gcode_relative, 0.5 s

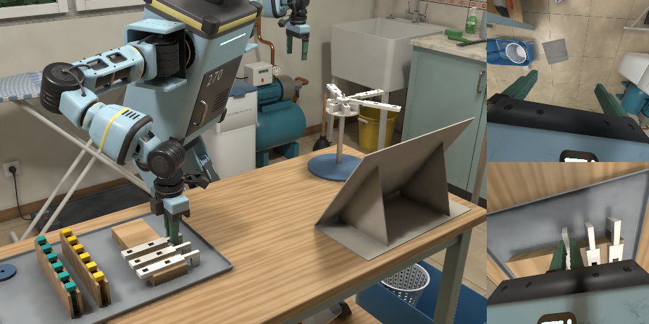R 264 -574 45, 0 0 -100, 87 -50 1, 9. L 162 539 238, 0 0 -100, -77 64 0, 110. Base. Camera 910 -1512 770, -39 82 -42, 90 43 0

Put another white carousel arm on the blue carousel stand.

T1 G91 G1 X16.4 Y39.2 Z91.4 A0.2 B-0.3 C4.4 S0.0
